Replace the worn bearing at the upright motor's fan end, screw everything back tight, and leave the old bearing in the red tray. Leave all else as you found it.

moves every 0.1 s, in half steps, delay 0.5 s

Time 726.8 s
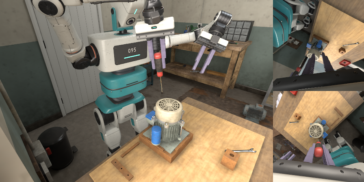C529 R524555398523595520403521509028e434497383 L571568423452576456587533462030e605547522

R516496467502460438500 L456500462471512499500
R514494470500466441500 L466512468488504499500
R508496481498480464500 L481510482
L493504495
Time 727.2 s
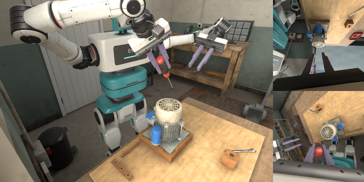C529 R528554392546578541422558477028e423515369 L562561414437551442572510431030e605551524

R500498503498498499500 L500500503
hold
hold
hold
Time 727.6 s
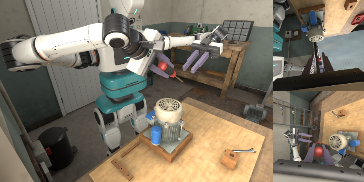C529 R530553385561557555458582462028e417531363 L554562407434544439568500427030e606553521

hold
hold
hold
L488508489
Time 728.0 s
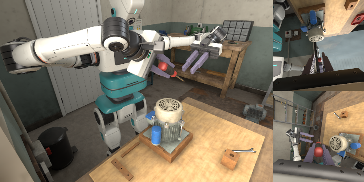C529 R530553385561557555458582461028e417531363 L554562407434544439568500427030e606553521

L475518477
L471522472
L472520473e505500472
L476516478e505498476
L483510483e503498482
L490506490
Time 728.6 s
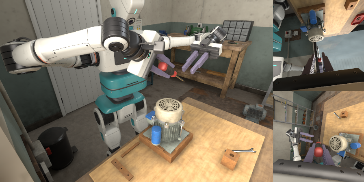C529 R530553386561557555458582461028e417531363 L553563406434544439568500427030e606553518

hold
hold
L500500500500500500470
hold
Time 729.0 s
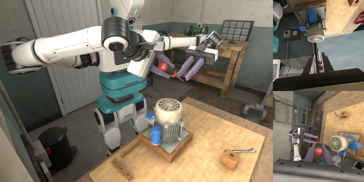C529 R530553385561557555458582461028e417531363 L547567400434544439568500427030e607553513

hold
hold
hold
hold
hold
